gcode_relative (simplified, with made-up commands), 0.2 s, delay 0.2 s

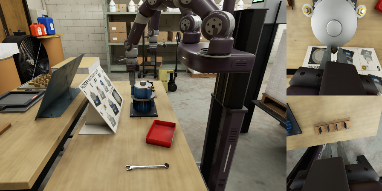R 263 -411 239, 0 0 -100, 1 -100 0, 20. L 411 -98 192, -1 1 -100, 16 99 0, 20. Base. Camera 373 892 534, -2 -92 -40, -100 3 -1

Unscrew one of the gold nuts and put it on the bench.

T2 G91 G1 X-0.1 Y0.8 Z-0.7 A0.0 B0.0 C0.0 S0.1
